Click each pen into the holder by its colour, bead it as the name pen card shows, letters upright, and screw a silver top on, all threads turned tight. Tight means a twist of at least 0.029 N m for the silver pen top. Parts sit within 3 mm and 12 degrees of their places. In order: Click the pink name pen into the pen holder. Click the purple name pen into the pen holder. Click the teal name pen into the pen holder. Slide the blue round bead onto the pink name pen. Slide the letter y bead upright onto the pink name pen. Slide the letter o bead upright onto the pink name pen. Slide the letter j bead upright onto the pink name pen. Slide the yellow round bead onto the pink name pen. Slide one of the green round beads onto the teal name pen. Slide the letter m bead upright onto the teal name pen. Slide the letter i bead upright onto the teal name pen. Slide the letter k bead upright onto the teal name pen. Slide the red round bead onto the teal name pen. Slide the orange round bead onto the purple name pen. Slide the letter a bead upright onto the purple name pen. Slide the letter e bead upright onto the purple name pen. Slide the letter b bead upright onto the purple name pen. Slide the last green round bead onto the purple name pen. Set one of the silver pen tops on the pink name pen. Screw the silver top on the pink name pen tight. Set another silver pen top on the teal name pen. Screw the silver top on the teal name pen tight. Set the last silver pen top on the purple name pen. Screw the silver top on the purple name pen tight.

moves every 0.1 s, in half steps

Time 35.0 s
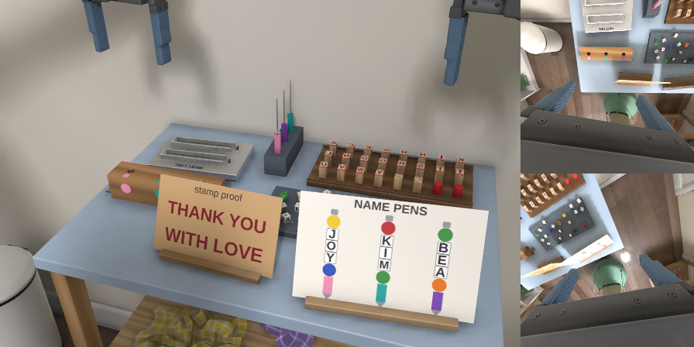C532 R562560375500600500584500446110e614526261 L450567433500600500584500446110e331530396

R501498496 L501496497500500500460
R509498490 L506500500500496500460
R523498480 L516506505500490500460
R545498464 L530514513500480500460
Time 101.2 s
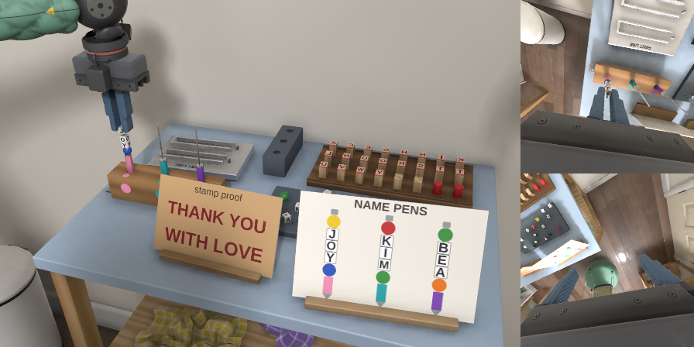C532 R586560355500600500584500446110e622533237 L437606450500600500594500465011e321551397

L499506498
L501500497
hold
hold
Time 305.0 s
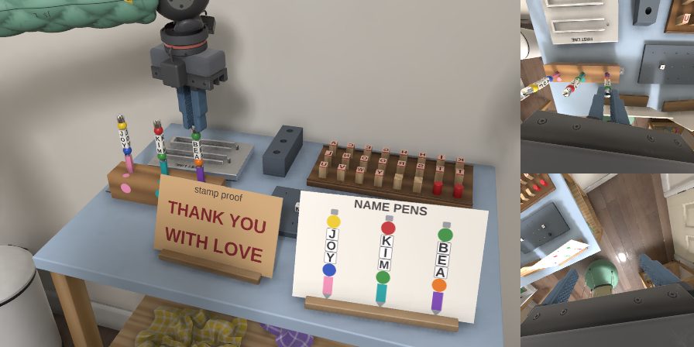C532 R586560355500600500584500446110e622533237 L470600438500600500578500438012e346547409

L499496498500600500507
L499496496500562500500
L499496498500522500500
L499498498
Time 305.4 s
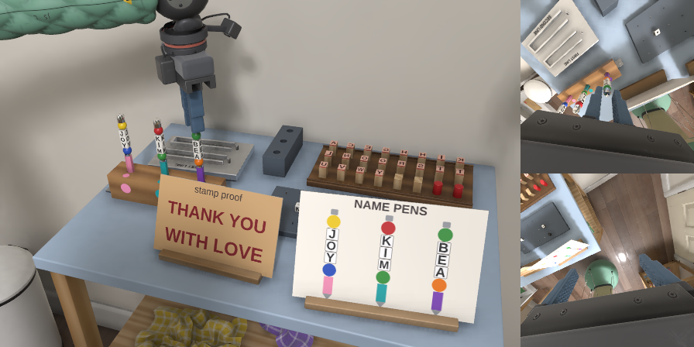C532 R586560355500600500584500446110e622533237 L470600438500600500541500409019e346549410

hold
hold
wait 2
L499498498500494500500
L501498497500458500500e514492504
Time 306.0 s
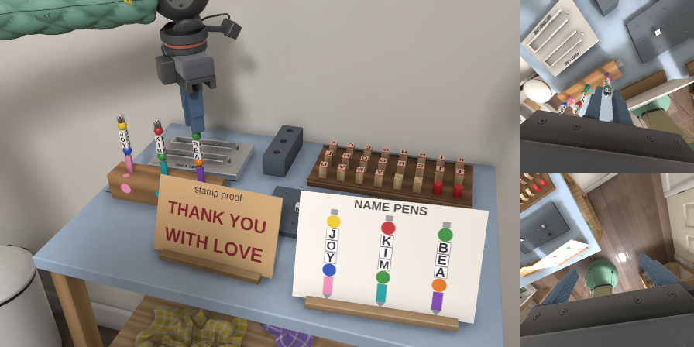C532 R586560355500600500584500446110e622533237 L470600438500600500543500410019e346549410

L501498497500418500500
L499496498500400500500
L499496498500400500500e513488502
L499496498500400500500
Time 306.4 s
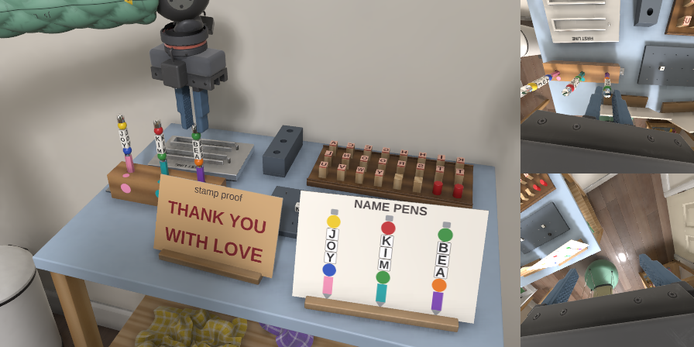C532 R586560355500600500584500446110e622533237 L470600438500600500590500457019e346546409

L499496496500396500500e515486501
L499498496500396500500
L499496498500400500500e513488502
L499498498500398500500
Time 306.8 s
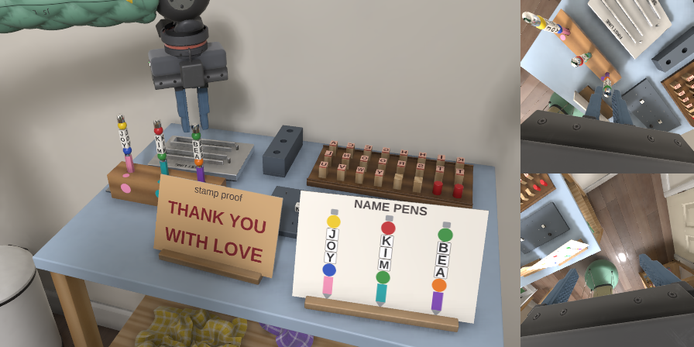C532 R586560355500600500584500446110e622533237 L470600438500600500594500534019e346543408

L499498498500400500500e513490502
L499496498500398500500
L499494498500398500500e513486500
L499498498500396500500
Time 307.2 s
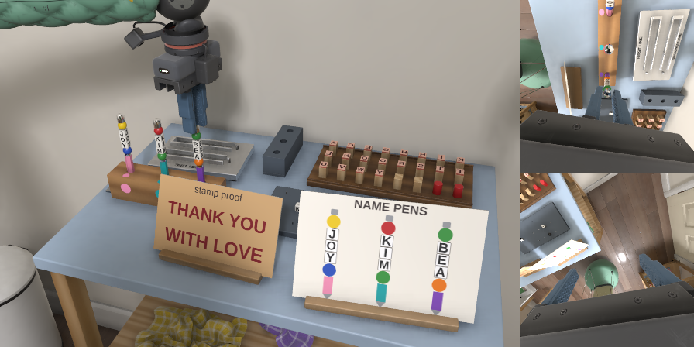C532 R586560355500600500584500446110e622533237 L470600438500600500544500590019e346540407

L499496498500396500500e515482499
L499498498500398500500
L499496498500398500500
L499496496500400500500e515486501
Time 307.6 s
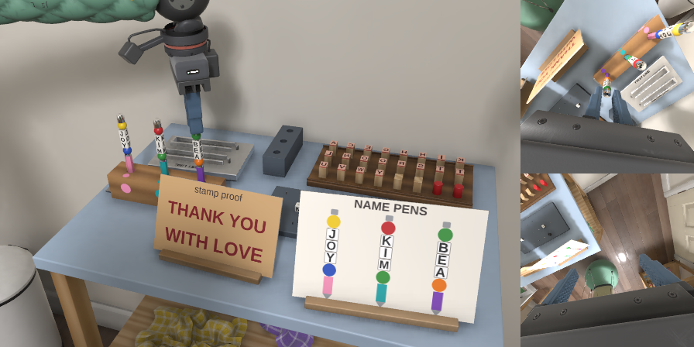C532 R586560355500600500584500446110e622533237 L470600438500600500477500597019e347537406

L501496497500398500500
L501496497500398500500e519480500
L499496498501400502500
L497496499501398502500
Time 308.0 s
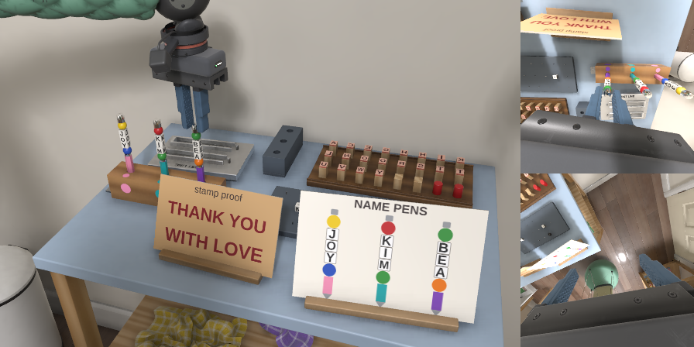C532 R586560355500600500584500446110e622533237 L470600438500600500415500553019e348532405

L499498498500398500500e516482499
L499498498500396500500
L499496496500398500500
L499496498502400499500e518478496
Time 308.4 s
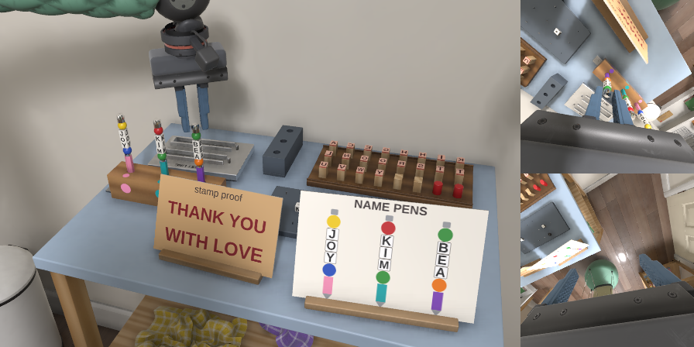C532 R586560355500600500584500446110e622533237 L470600438500600500405500469019e348529404

L499498498500398500500
L499494496500398500500
L499496498500398500500e524474496
L499496498500398500500
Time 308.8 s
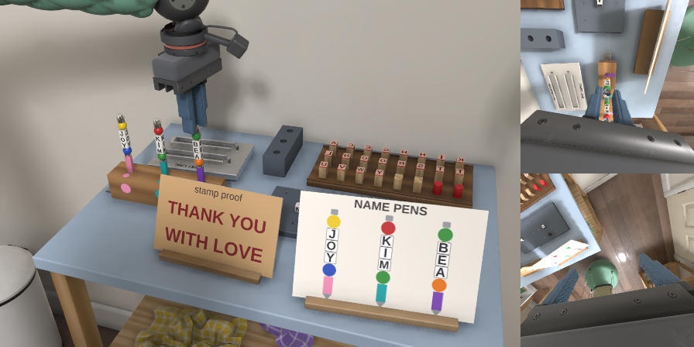C532 R586560355500600500584500446110e622533237 L470600438500600500454500411019e350523401

L499496498500406500500
L499498498500442500500
L499498498500482500500
hold
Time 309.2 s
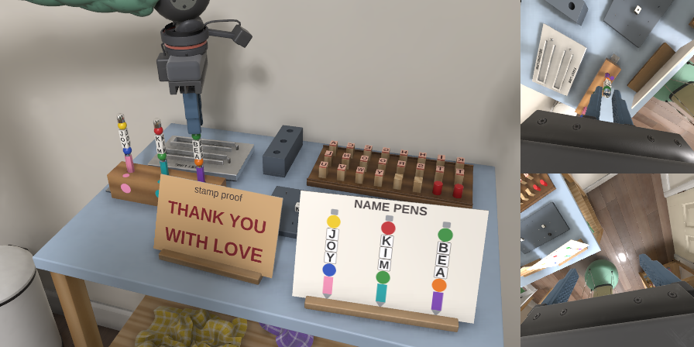C532 R586560355500600500584500446110e622533237 L470600438500600500498500400019e351520400

L499496498500500500490
hold
hold
hold
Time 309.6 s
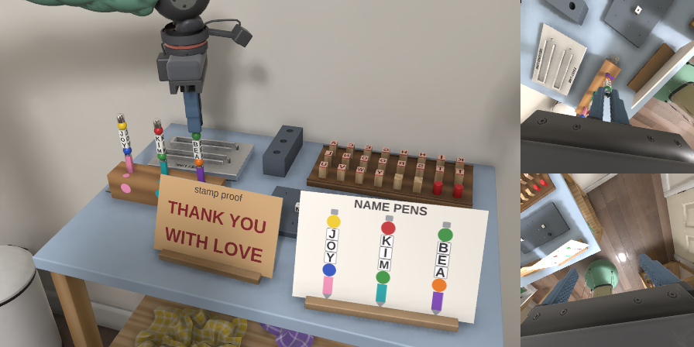C532 R586560355500600500584500446110e622533237 L470600438500600500498500400012e351520400

hold
hold
L499498498500546500500e512512511
L499498498500592500500
L497498497500608500500
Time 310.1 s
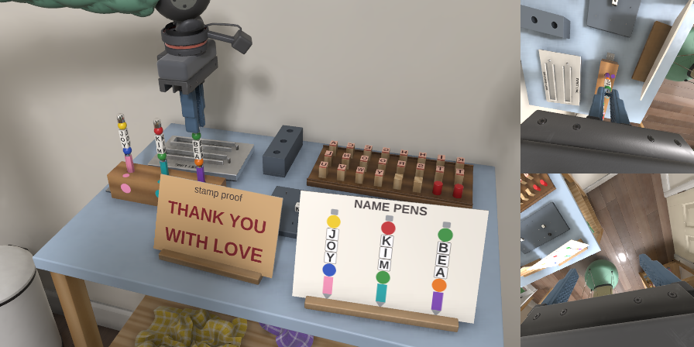C532 R586560355500600500584500446110e622533237 L470600438500600500455500411012e350522401

L497498499500610500500e508528516
L499498498500610500500
L499498498500608500500
L499498498500608500500e507526515
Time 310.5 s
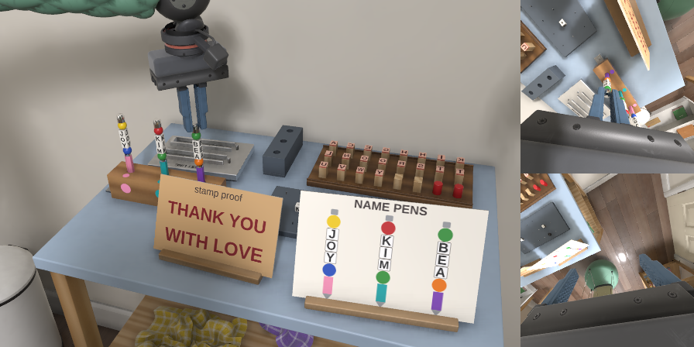C532 R586560355500600500584500446110e622533237 L470600438500600500407500463012e348528403

L499498498502610499500
L499498498502610499500e508522512
L499498498500608500500
L499496498500610500500e511522513
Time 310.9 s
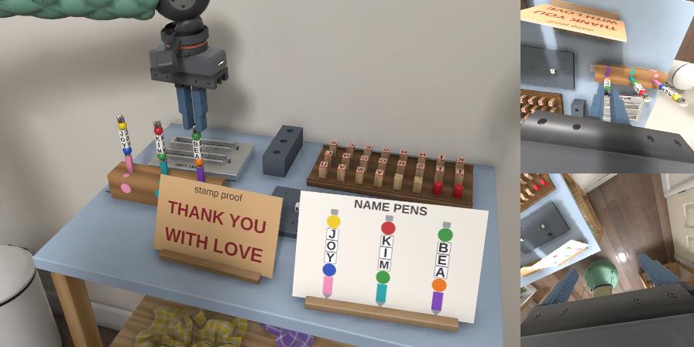C532 R586560355500600500584500446110e622533237 L470600438500600500410500543012e348533405

L499496498500612500500
L499496498500610500500e510522511
L499496498500608500500
L501496497500608500500e510520511
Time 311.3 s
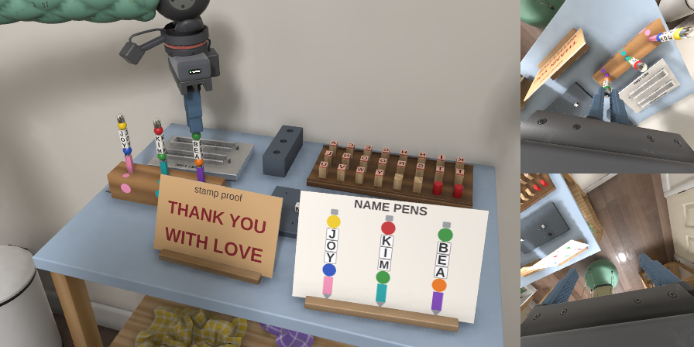C532 R586560355500600500584500446110e622533237 L470600438500600500483500599012e347537406

L501496497499610498500
L499496496499610498500e510516509
L499496496500608500500
L501496497502608499500e514516510
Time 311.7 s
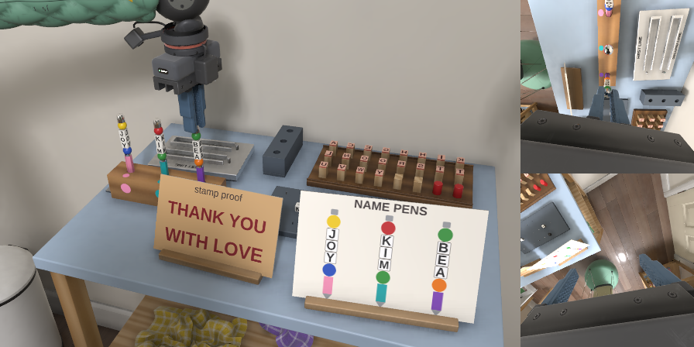C532 R586560355500600500584500446110e622533237 L470600438500600500561500579012e346541408

L501496497500608500500
L499498496500610500500e511516509
L499498498500610500500
L499498498500610500500
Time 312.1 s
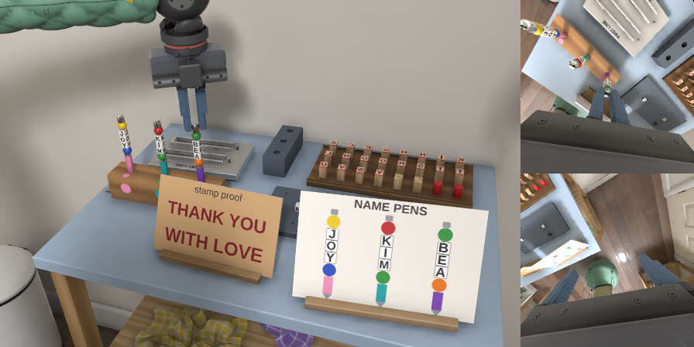C532 R586560355500600500584500446110e622533237 L470600438500600500598500518013e346544408

L499498498500610500500e511516509
L499498498500608500500
L499496498500608500500e513512508
L499496498500610500500
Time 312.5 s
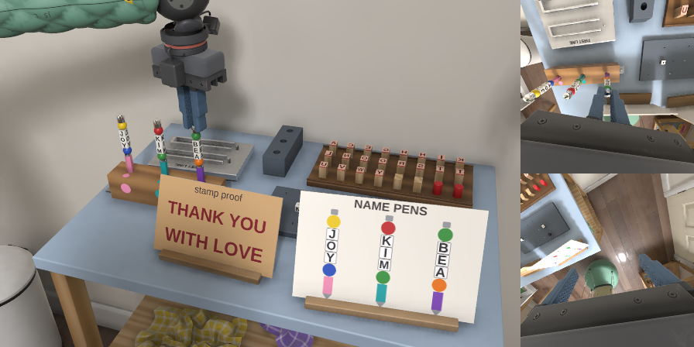C532 R586560355500600500584500446110e622533237 L470600438500600500572500431013e346547409

L499496496500604500510
L499498496500562500507e513508506
L499498498500520500500
hold
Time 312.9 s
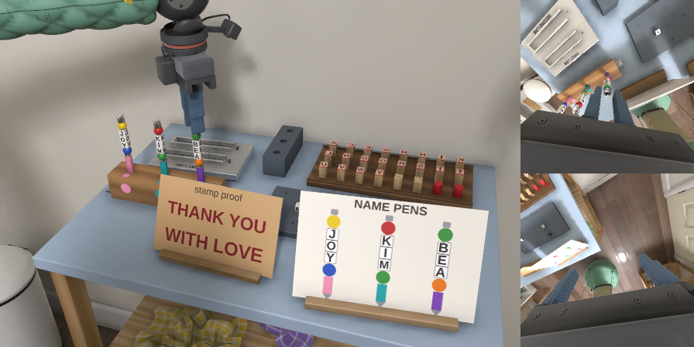C532 R586560355500600500584500446110e622533237 L470600438500600499541500409020e346549409

hold
hold
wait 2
L501478497502500499540
L501456496502498499540
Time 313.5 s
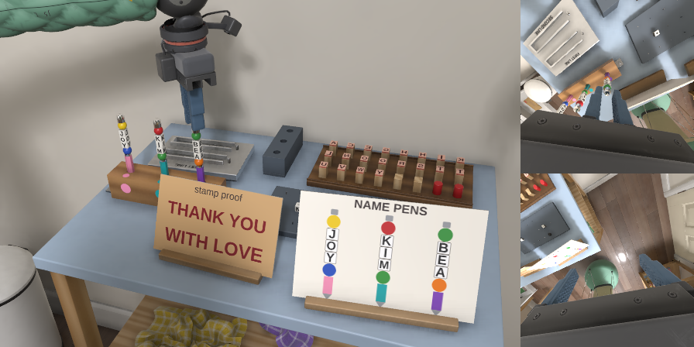C532 R586560355500600500584500446110e622533237 L470597438500600500542500409020e346548409

L497434491500488500540
L495420485500478500530e511470496
L494426481500470500500e509468495
L492440477500464500500e507474496
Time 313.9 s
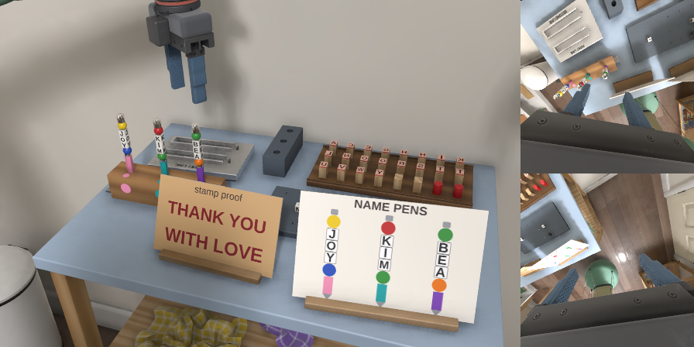C532 R586560355500600500584500446110e622533237 L469582435500600500558500418060e346542408

L490448478500462500500e507478496
L491450480500464500500
L494460483500472500500
L496472489500482500500
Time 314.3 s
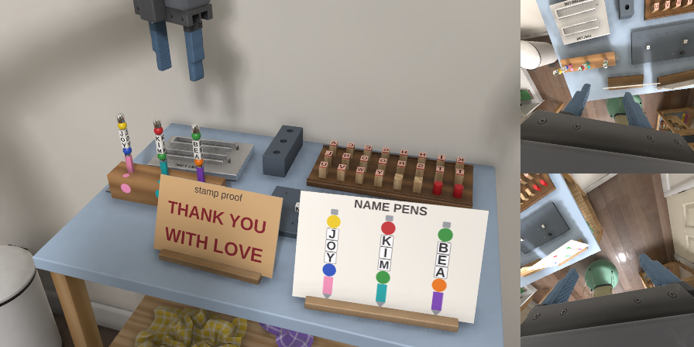C532 R586560355500600500584500446110e622533237 L467573431500600500576500435060e344538406

L497486492498492501500
L499494496
hold
hold
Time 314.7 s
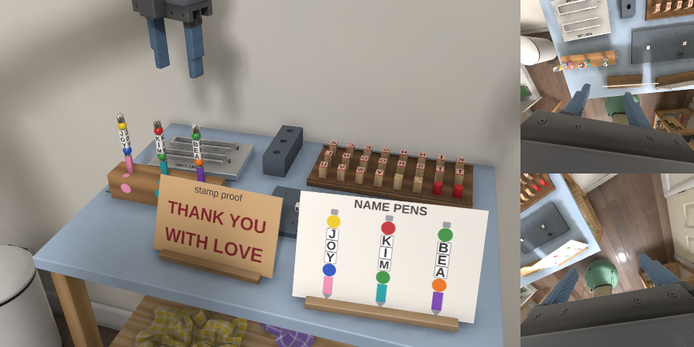C532 R586560355500600500584500446110e622533237 L467573431500600499577500436060e344537406

hold
hold
hold
hold
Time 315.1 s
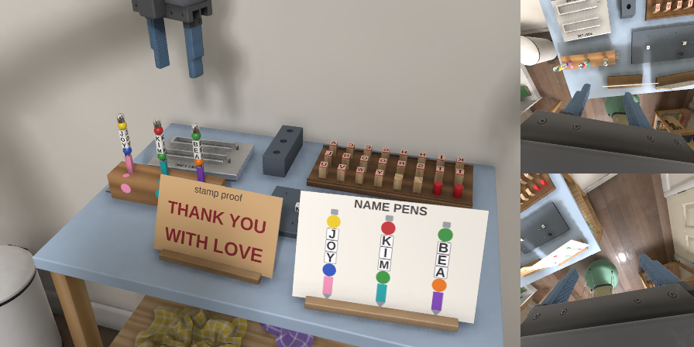C532 R586560355500600500584500446110e622533237 L467573431500600499577500436060e344537405

hold
hold
hold
hold
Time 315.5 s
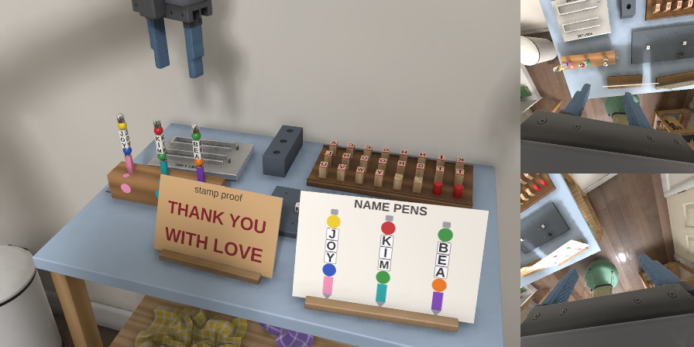C532 R586560355500600500584500446110e622533237 L467573431500600499577500436060e344537405

done
